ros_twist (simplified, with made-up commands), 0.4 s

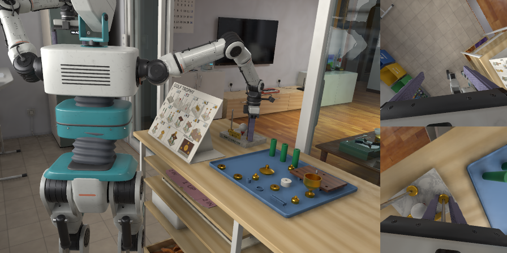R 274 -686 41, 1 0 -100, -99 12 -1, 33. L 476 223 382, 0 0 -100, 0 -100 0, 128. Base. Camera -1176 -315 567, 95 -5 -32, -4 -100 5

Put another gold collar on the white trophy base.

right_twist: {linear: {x: 0.001, y: 0.000, z: -0.005}, angular: {x: 0.00, y: 0.00, z: 0.00}}
right_gripper: {position: 0.044}
left_twist: {linear: {x: 0.000, y: 0.000, z: 0.000}, angular: {x: 0.00, y: 0.00, z: 0.00}}
left_gripper: {position: 0.128}
cmd_vel: {linear: {x: 0.000, y: 0.000}, angular: {z: 0.000}}
